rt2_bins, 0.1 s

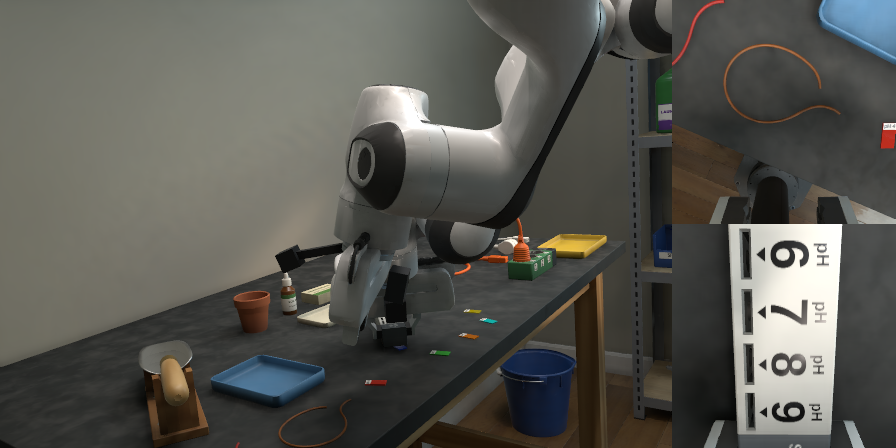R 613 -139 28, 13 -21 -97, -83 -55 0, 40. L 527 120 126, 24 8 -97, 32 -95 1, 35. Camera 151 728 361, 53 -83 -15, -85 -52 -9

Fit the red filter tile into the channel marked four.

0 128 128 134 128 128 128 160 128 128 128 128 128 128 143
